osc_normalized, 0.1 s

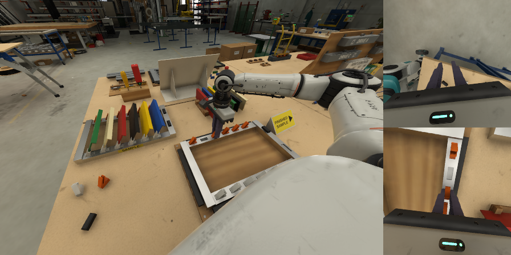R 425 -383 51, 0 -1 -100, 97 -23 0, 15. L 391 350 168, 0 0 -100, 97 22 0, 29. Base. Head -34 43. Camera 139 -47 489, 60 -41 -68, -57 -82 0

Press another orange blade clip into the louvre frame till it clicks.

[0.000, 0.000, -0.012, 0.000, 0.000, 0.000, 0.54, 0.000, 0.000, 0.000, 0.000, 0.000, 0.000, 0.55, 0.000, 0.000, 0.000, 0.000, 0.000]
